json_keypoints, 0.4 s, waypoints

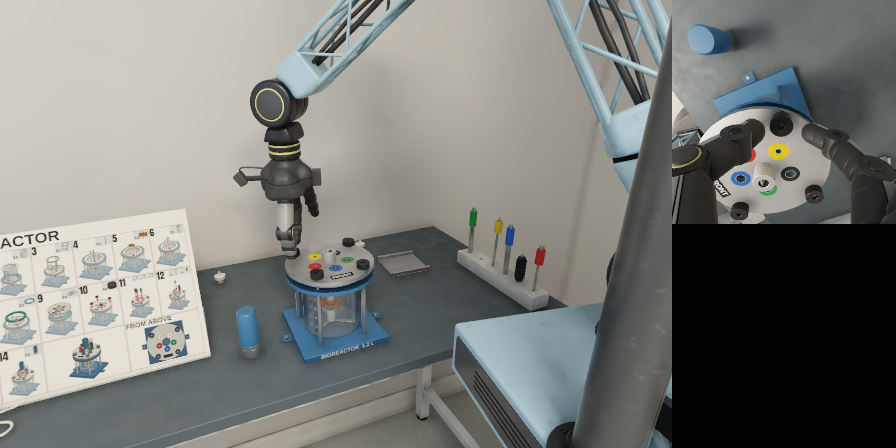R 498 433 197, 5 -1 -100, 97 -25 5, 36, tips 0 -31 176, 30 124 157, 0 28 178, -30 124 157. Base. Camera -278 473 535, 92 -15 -37, -18 -98 -4
{"arm": {"points": [491.6, 434.4, 317.3, 470.8, 439.9, 195.9, 525.0, 425.7, 199.0], "thumb": [0.0, -31.2, 175.6], "index": [30.3, 124.3, 157.1], "middle": [0.0, 28.2, 178.0], "ring": [-30.3, 124.4, 157.3]}, "base": [0.0, 0.0, 0.000]}

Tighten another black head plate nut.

{"arm": {"points": [491.2, 431.1, 314.1, 472.5, 421.0, 192.7, 522.0, 447.0, 195.8], "thumb": [0.0, -31.5, 175.6], "index": [30.3, 124.3, 157.0], "middle": [0.0, 27.8, 177.9], "ring": [-30.3, 124.5, 157.5]}, "base": [-0.1, 0.0, 0.000]}
